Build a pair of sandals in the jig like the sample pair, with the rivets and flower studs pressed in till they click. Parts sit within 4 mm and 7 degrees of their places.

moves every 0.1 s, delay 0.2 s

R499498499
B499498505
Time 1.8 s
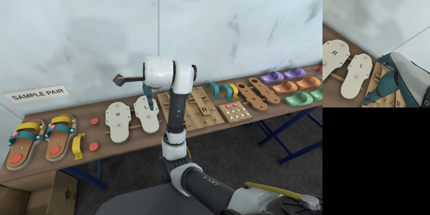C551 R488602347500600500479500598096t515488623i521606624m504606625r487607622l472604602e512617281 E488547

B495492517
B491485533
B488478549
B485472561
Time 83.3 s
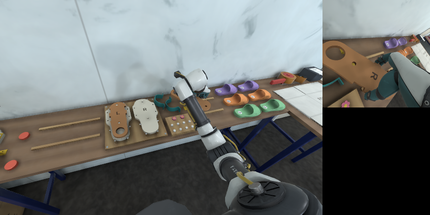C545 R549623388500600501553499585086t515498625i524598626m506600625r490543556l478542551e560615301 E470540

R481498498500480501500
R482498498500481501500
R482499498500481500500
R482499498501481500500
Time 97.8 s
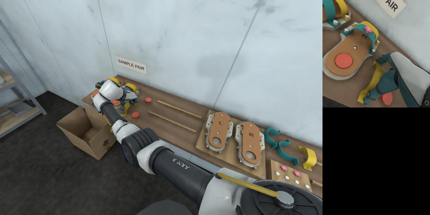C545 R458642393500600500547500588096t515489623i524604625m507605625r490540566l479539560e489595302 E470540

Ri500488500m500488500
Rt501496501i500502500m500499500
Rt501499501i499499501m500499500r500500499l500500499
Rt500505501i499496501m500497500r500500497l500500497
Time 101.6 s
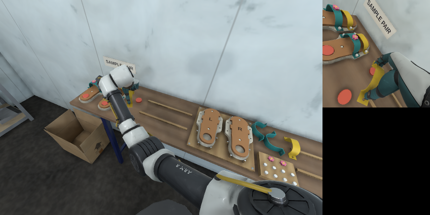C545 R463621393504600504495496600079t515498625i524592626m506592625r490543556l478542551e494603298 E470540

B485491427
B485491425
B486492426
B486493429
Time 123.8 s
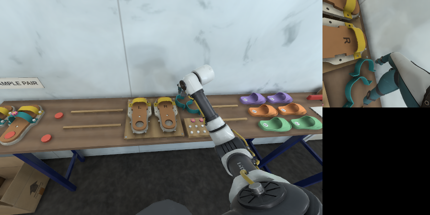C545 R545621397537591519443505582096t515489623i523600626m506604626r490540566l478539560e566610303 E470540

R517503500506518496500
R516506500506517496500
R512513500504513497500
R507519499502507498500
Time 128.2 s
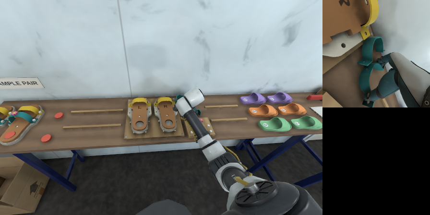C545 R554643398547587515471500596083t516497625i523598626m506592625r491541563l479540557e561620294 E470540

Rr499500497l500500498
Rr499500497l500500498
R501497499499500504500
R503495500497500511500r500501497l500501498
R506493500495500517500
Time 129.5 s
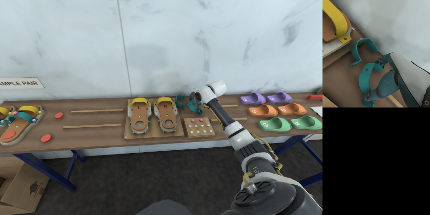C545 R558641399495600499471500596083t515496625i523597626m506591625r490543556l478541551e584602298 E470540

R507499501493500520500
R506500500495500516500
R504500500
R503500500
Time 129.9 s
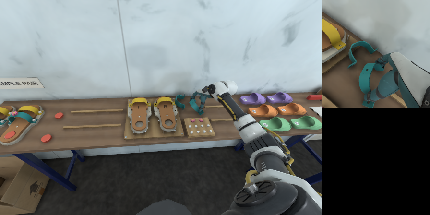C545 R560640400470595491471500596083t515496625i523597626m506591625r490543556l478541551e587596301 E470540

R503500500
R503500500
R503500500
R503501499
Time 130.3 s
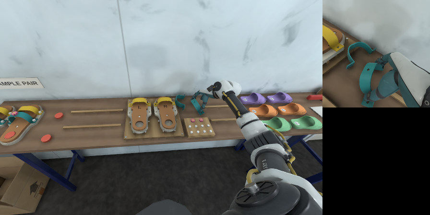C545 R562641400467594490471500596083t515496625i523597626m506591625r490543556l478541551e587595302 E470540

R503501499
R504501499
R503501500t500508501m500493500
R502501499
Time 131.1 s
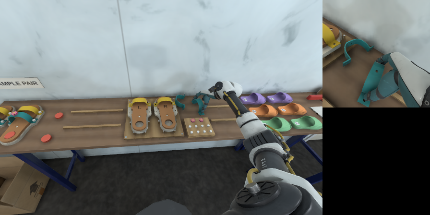C545 R564643401467594490471500596083t515496625i523597626m507591625r490543556l478541551e586595302 E470540

Rt499500500m500499500
Rt500498500i500502500m500502500
Rt500496500i500504499m500504500
Rt500493499i500505499m500514500r500499502l500499501
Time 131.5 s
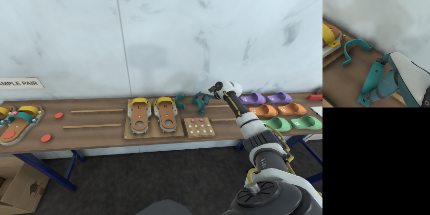C545 R564643401467594490471500596085t515495624i523598626m507592626r490543556l478541551e586595302 E470540

Rr500496504l501497503
Rt500498499i500505498m500508499r500499505l501498505
Rr500499503
Rr500500506l500500503
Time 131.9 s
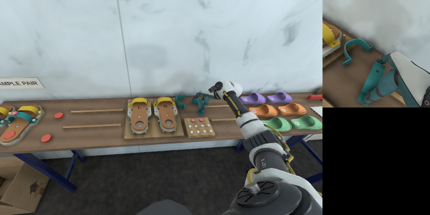C545 R564643401467594490471500596096t515489623i523602626m507605626r490541559l479539554e586595302 E470540

Rl500501503
Rr500499505l500500504
Rl500500502
Rl500500501
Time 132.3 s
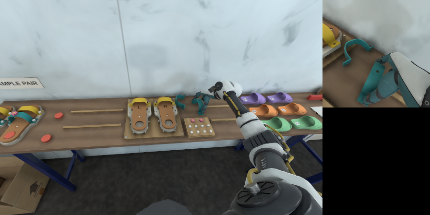C545 R564643401467594490471500596096t515489623i523600626m507605625r490540564l478539557e586595302 E470540

Rl500500501
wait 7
R499496498502501495500
R498495498503502491500
R497494497503502488500
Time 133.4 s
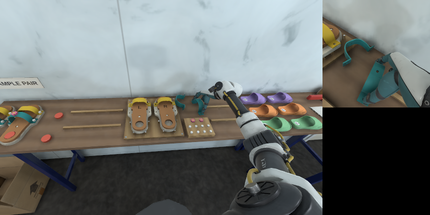C545 R564643401467594490471500596096t515489623i523600626m507605625r490540566l478539560e587596302 E470540

R496495497503502489500
R496496497504502488500
R497498497504502488500
R497499497504502488500
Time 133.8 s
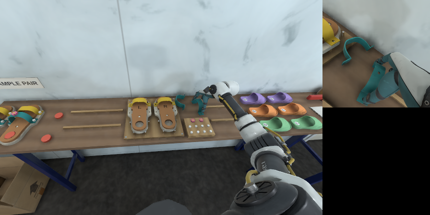C545 R563642401483598495474500597096t515489623i523600626m507605625r490540566l478539560e587598299 E470540

R497499498503502489500
R498499498502501493500
hold
hold
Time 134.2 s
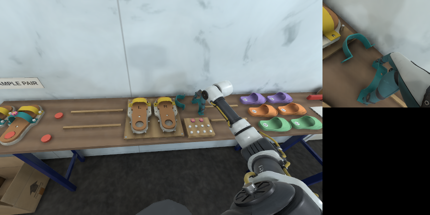C545 R563642400499600500477500597096t515489623i523600626m507605625r490540566l478539560e584602298 E470540

Rt500509501i501499499m500493500
Rt500516501i501492499m500487500
Rt500516501i501493499m500487500
Rt500508500i500497498m500488500
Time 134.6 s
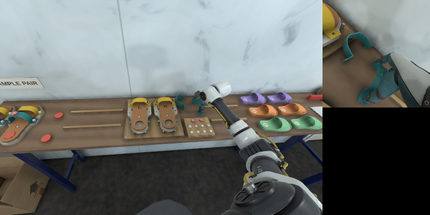C545 R563642400500600500477500597085t515497624i523597627m507598625r490540566l478539560e584602298 E470540

Rt500505501i500506500m500499501r500500499l501500499
Rt500510502i499502502m499497501r500500497l501500497
Rt500516501i500499502m499494500
Rt500514501m500492500r500500497
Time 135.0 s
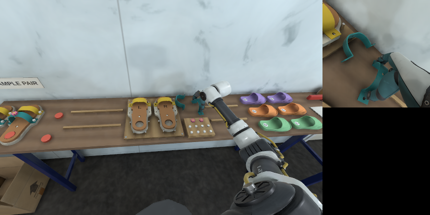C545 R563642400500600500477500597082t515501625i524600626m507596626r490540565l479539559e584602298 E470540

Rm500491499r500500497l501500497
Ri500496501
Rr500500497
Rm500492500r500500497l500500498
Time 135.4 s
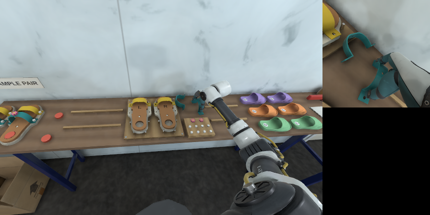C545 R563642400500600500477500597080t515502625i524599627m506596625r491540561l479539555e584602298 E470540

hold
hold
Rr499501498l500501498
R500499498
hold
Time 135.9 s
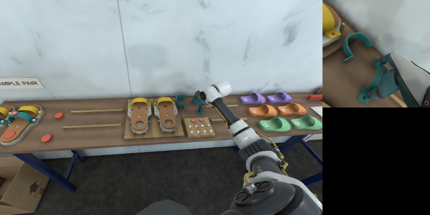C545 R563642400500600500477500597080t515502625i524599627m506596625r491540558l479540553e584602298 E470540

hold
Ri499496501r500502499l500501499
hold
R500493499
R499484499
R498470499
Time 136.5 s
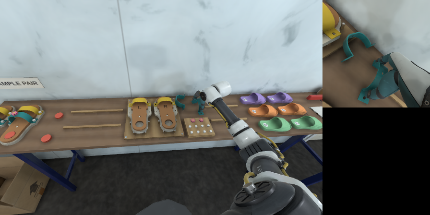C545 R563642400500600500477500597080t515502625i523599627m506596625r490542556l478541551e585602298 E470540

R496459498
R490459496501496499500
R480470493501490499500
R470481491501485499500
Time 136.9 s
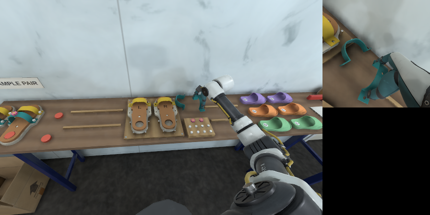C545 R561628400500600501475499597080t515502625i523599627m506596625r490542556l478541551e588596300 E470540

R464488489502482499500
R461492488502481499500
R460493488502481499500t499513500m501492500r500501499
R460492489502481499500
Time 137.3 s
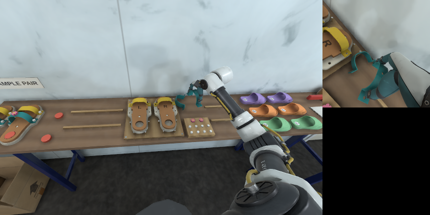C545 R550623397501600503455498589080t515502625i523599627m506596625r490542556l478541551e585598301 E470540

R460493488502481499500
R460493488502481499500
R460493488502482499500
R460493488502482499500
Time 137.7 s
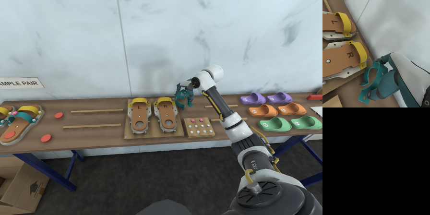C545 R533621392502600506433497574080t514502625i523598627m507596625r490543556l478541551e575604304 E470540

R461493488502481499500
R460493488502481499500
R460493488502481499500
R461493488502481499500
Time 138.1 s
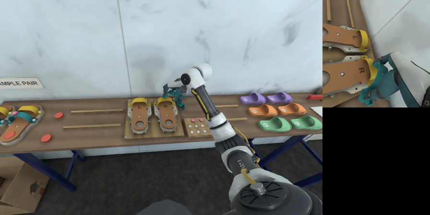C545 R515618388501599510414496550080t514502625i523598627m507596625r490543556l478541551e561609307 E470540

R461493488502481499500
R461493489502482498500
R460493488502481498500
R461493488502481499500
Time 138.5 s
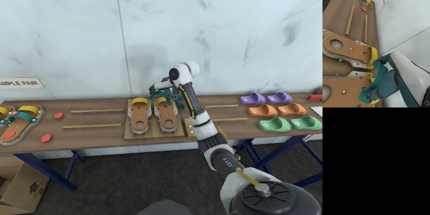C545 R501617384500599513404496528080t514502625i523598627m507596625r490543556l478541551e545610310 E470540

R462494488502481499500
R467499490502483499500
R473507492501486499500t501513501m500492500
R481516494501490499500
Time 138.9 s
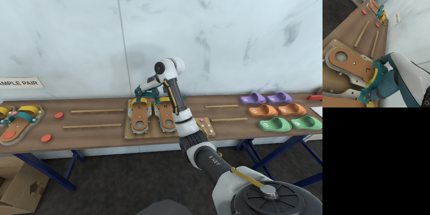C545 R483615379498599516400498498080t514502625i523598627m507596625r490543556l478541551e529608311 E470540

R488522495
R494524497
R498523498
R499516499
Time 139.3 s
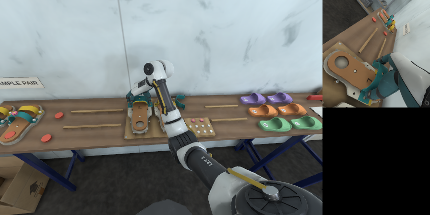C545 R477624378498599516401499489080t515502625i523598627m507596625r490543556l478541551e524610308 E470540

R500507498
hold
R500498499
hold
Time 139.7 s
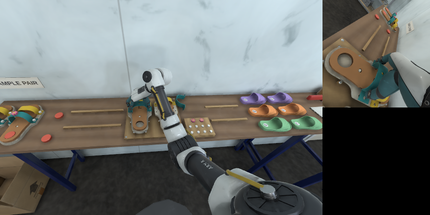C545 R477629378498599517401499489080t515502625i523598627m507596625r490543556l478541551e524612307 E470540

R499498499t501512500i500497500m500494500
R499499498t501509500i500498500m500495500
R498500497500501499500t501508500i500499500
R498502498t501508501i500501500m500496500
R499503498t501508501m500498500
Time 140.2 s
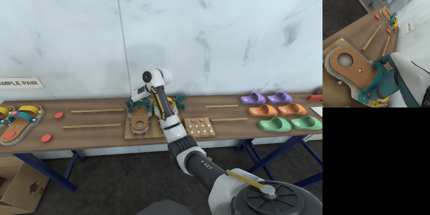C545 R477629378498599517401500490081t515500624i523598627m506594625r490543556l478541551e524612307 E470540

R500503497t501507501r500500501
R500501497499500500500l500500501
R500499499495500499500t500505500m500496500
R500499501491500499500r500500501
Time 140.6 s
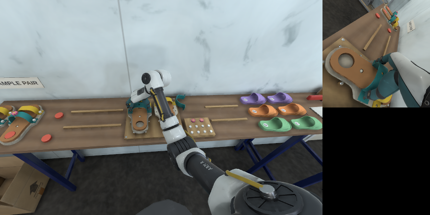C545 R477631377498599516400500490082t516501625i524600626m506596625r490543556l478541551e524613306 E470540

R499499503489500499500t499504500l501500501
R499501503489500499500r500499501
R499502502493500499500
R500503500
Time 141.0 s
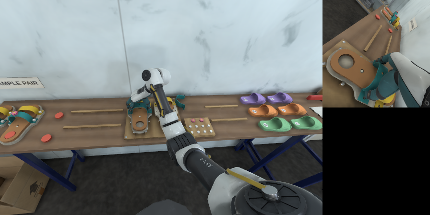C545 R477631378500600504400500490082t515501624i524600626m506596625r490543557l478541552e522607311 E470540

R500501499
hold
hold
Rt500502500m500498500
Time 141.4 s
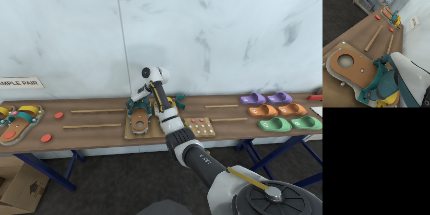C545 R477633378500600499400500490082t515501624i524600626m506596625r490542558l479541552e522606311 E470540

Rt501500500m500499500
Rt500498500i500502499m500502500
Rt500496500m500505500
Rt500496500m500505500
Rt500497500m500504500
hold
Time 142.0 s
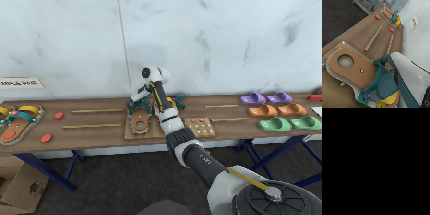C545 R477633378500600499400500490089t515495624i523598627m506601625r490542558l479541552e522606311 E470540

Ri500504499
Ri501505499
hold
Rt500497500i500504499m500501500r500500502l500498502
Ri500502500l501498503
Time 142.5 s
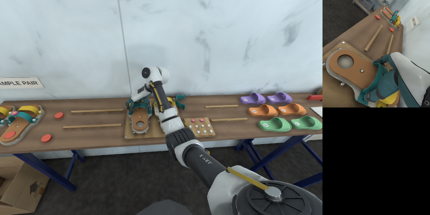C545 R477633378500600499400500490091t515495624i524601626m506601625r490542558l479541552e522606311 E470540

Rt500497500i499500500r500499506l501498503
Ri500499500l500499505
Rr500499505
R499496499
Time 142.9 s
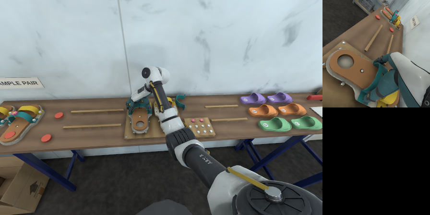C545 R477633378500600499400500490096t515491624i523602626m507602625r491541562l479539555e522606311 E470540

R499486499
R500474499l500500501
R502464499
R505461500500501500500t500498499i500507498m500503500
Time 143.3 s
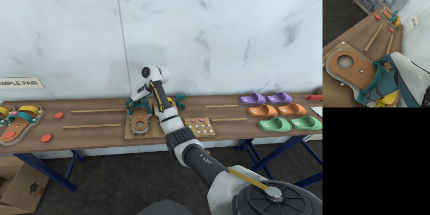C545 R477628378500600499400500490094t515491624i523598627m507602625r491540565l479539559e522605312 E470540

R509467503501507499500
R514480506502514498500m500502500
R518492508503518497500t500499500
R520500509503519497500
